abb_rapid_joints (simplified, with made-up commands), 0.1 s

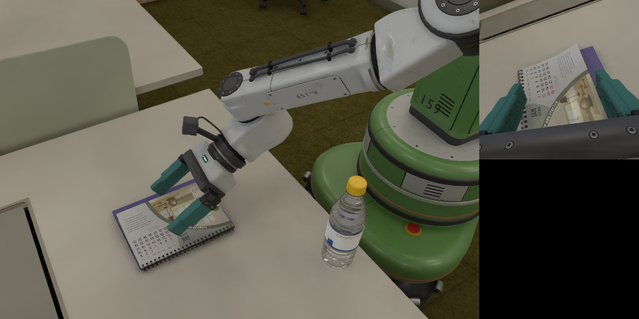R joints -77 59 135 101 26 -41 86, 764 108 47, 82 -1 -58, -5 -100 -6, 94. Torso joints 470. Camera 882 608 635, -33 -65 -69, -89 45 1
MoveAbsJ [-76.9,59.1,135.4,100.6,25.6,-41.4,86.2], v10, fine, tool0;
g_MoveTo 94.0;
Set_torso [470.0];

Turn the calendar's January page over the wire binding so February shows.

MoveAbsJ [-78.2,64.6,135.2,105.6,22.2,-41.7,86.6], v300, fine, tool0;
